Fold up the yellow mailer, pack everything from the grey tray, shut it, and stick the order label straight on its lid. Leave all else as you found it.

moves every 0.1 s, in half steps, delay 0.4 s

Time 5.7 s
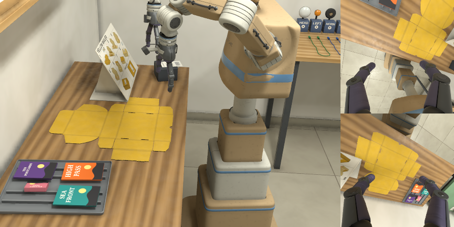C530 R487677691497598482537484409100t500441646i500558647e525605748 L501674610493598520459479589100t500559646i500442647e556603572

R453604550467512531500t500508500i500495500e496602599 L452552484530436497500t500492500i500505500
R461598566473522530500t500508500i500496500e509596589 L455550484528436496500t500492500i500503500
R472588581481528529500t500508500 L455554494528436493500t500492500
R480582595488532526500t500501500i500493499 L450560508529438491500t500501500i500506499
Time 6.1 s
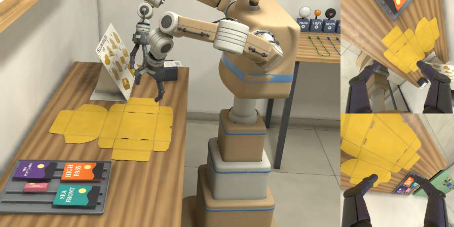C530 R472700692487589455553468422080t500448646i500544647e515624767 L487687611480591536425462555080t500552646i500456647e553618564

R492572598497532520500t500512498i500477495 L450564528529440491500t500490499i500522496
R499564599503532517500t500505499i500493499 L450570545530440490500t500496499i500505499
R506550589503528512500t500501500i500506501e529534541 L456568552533444489500t500497500i500495501
R512540578506524509500t500496501 L464568555536444489500t500502500
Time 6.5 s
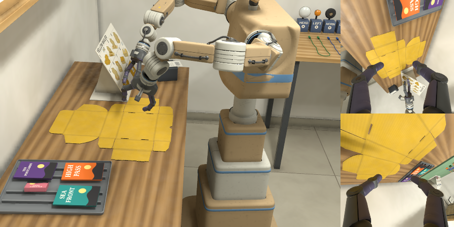C530 R463721704463574444550465421065t500458646i500539647e517644786 L476699608467584542408460507065t500542646i500461647e551630559

R512530564507520508500i500509501 L471568553537444487500i500492501
R512524551506516505500 L478566551537446487500
R507510530 L484560545537448487500e479558525
R504502511 L489558542535450486500
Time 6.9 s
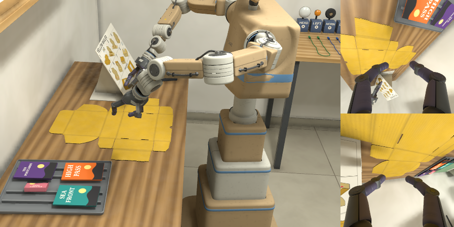C530 R461735725442568455535471411048t500464645i500529645e524655799 L465714616456579543413473460050t500537646i500470646e544642562

L494550535531456488500
L500544530528462489500
L502536524524468491500
L501528518520476493500
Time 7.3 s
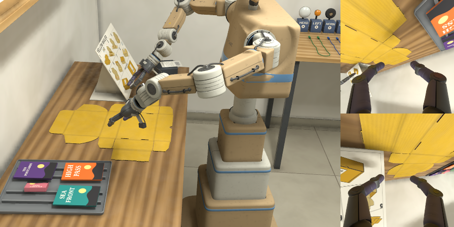C530 R463741736435568464526475407060t500461646i500538646e528659803 L458730628446572544438501422060t500539646i500462647e538657568

L503514510512486497500
hold
hold
hold
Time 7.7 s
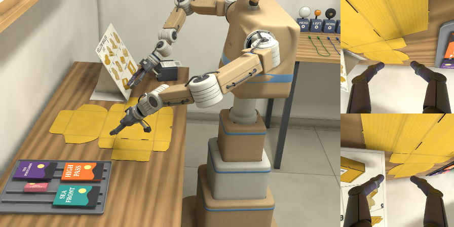C530 R463741736435568465526475407060t500461646i500538646e528659803 L457738633441569542459520411060t500539646i500462647e538665571

hold
R503496500 L504496501
R504494498
hold
hold
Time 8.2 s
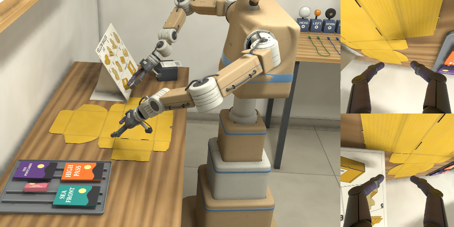C530 R463741736435568464526475407060t500461646i500538646e528659803 L457741634439568542465525410060t500539646i500462647e538667571

L503496500
hold
R497510500 L498510499
R488534499 L490534497
R482554497 L482554497
R479566495 L477564498
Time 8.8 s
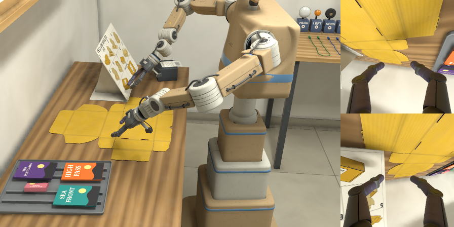C530 R463740736435568464526475407060t500461646i500538646e528658803 L458740635440568542465525410060t500539646i500462647e538667571

R482562497 L481560499
R493546500 L492546497
R504534501 L504534498
R513524500 L513522500
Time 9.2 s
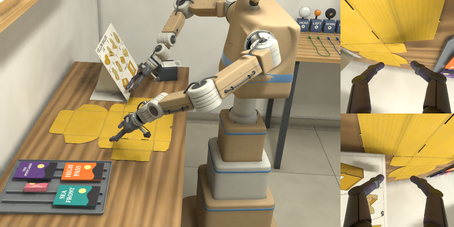C530 R460747736436568464526475407060t500461646i500538646e526663800 L455747634440568542465525410060t500539646i500462647e537671574

R523512499 L523512499
R533504499 L531504498
R544498500e520512520 L543498499e513494480
R558498503500502500500e524512525 L556498502
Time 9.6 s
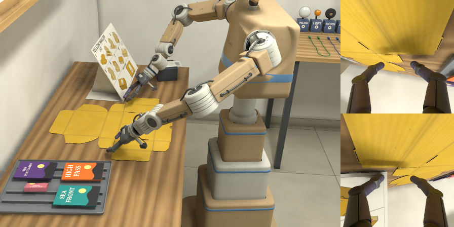C530 R458759735436568464526475407059t500462646i500538646e525671795 L453759634440568542465525410060t500539646i500462647e536679581

R562498504 L561498505
R560500502 L559498504
R543500502 L543498502500502500500
R523498502 L522498501
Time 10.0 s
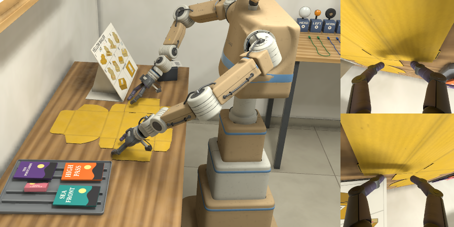C530 R464760735435568465526476406060t500462646i500538646e528673798 L459760634439567542465525410060t500538646i500462647e539679577

hold
hold
B499500500
Rt500499500 B491502500
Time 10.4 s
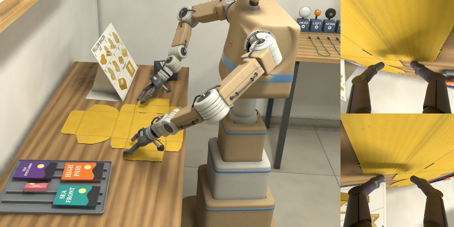C530 R476760736435568465525476406060t500462646i500538646e532675802 L470760634439568542465525410060t500539646i500462647e544679571

R503498500 B477506501
B463509501
B453511501
B451511501
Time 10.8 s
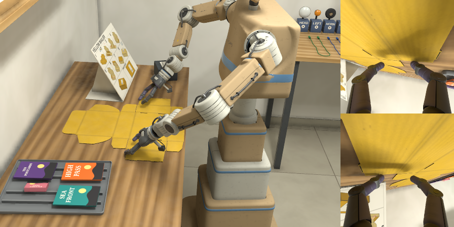C530 R476760736435568465525476406060t500462646i500538646e533675803 L471761634440568542464525410060t500539646i500462647e544679571

B455511501
B466508501
B480505501
Rt500501500
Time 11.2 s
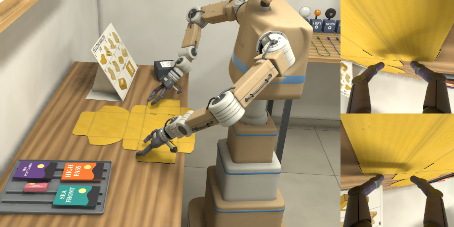C530 R491760733435568465525476406060t500461646i500538646e547675800 L486760631439568542465524410060t500539646i500462647e559679568

hold
hold
hold
Rt500499500
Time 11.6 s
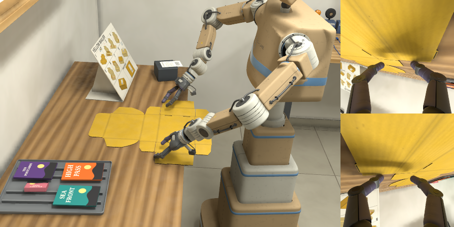C530 R506760730435567465525476406060t500461646i500538646e561675797 L501760628439567542465525410060t500539646i500462647e574679566

hold
Rt500499500
hold
hold
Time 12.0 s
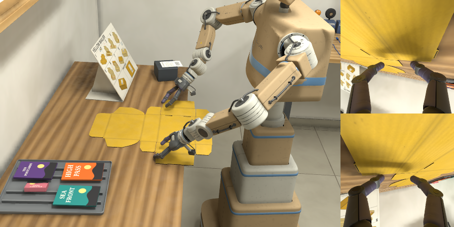C530 R505761730435568465525476406059t500462646i500538646e562675797 L500761628439568542465525410059t500538646i500462647e574679565

R496470499498500499500 L507472508501502498500t500501501
R484444495492502494500t500499500 L517452520502506494500
R463448483476508485500 L546462546504512488500
R444466471460514473500 L575482570504518481500t500499500
R437476468454516468500 L587492581507520478500
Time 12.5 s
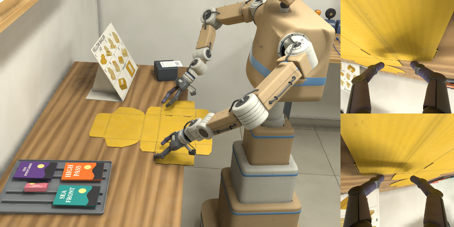C530 R506760730436568465525475406059t500462646i500538646e562675797 L501760629440568542465525410060t500538646i500462647e574679565

R433478466452518467500 L589494585506520475500e477494521
R436480465454516468500 L590496584506522475500e473496527
R438484466455516470500 L591496585507522478500e473502533
R453506470470510480500 L586496579507520478500
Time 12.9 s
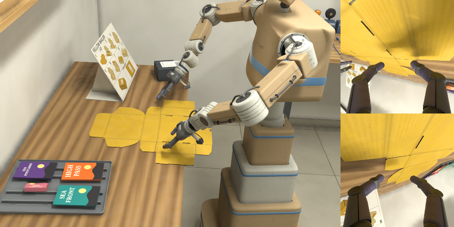C530 R496751726442568455514453413060t500461646i500538646e560669798 L512754640451572549459531414060t500539647i500462647e573675564

R469526475486504489500 L574498567505518479500
R485520484495502496500 L551508545502512487500
R496504495 L525520521502506494500
L511522506
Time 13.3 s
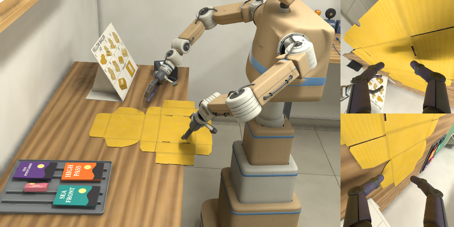C530 R481749717451562439490426434060t500461646i500538646e554673788 L534754660474576559453544423060t500538647i500462647e568675570

L504518501
L501514498
L503516500t500501500
L503510500t500502500
